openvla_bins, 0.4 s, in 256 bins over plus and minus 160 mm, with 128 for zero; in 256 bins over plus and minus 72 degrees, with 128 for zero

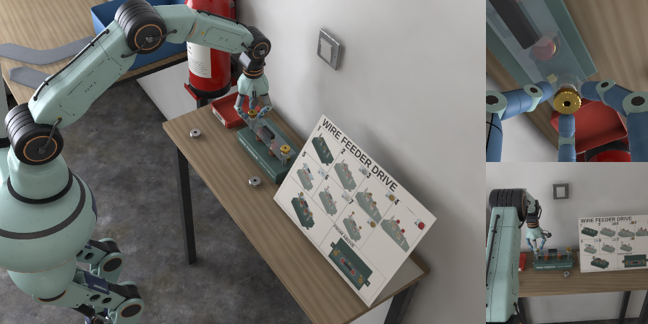R 29 -153 1830, 0 68 73, -89 -34 32, 33, tips 0 -25 146, 21 12 147, -21 12 146. Base. Camera 1361, 1 -68 -73

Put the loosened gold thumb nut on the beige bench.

128 128 128 127 187 191 59 128 128 128 128 128 128 128 128 128 128 128 128
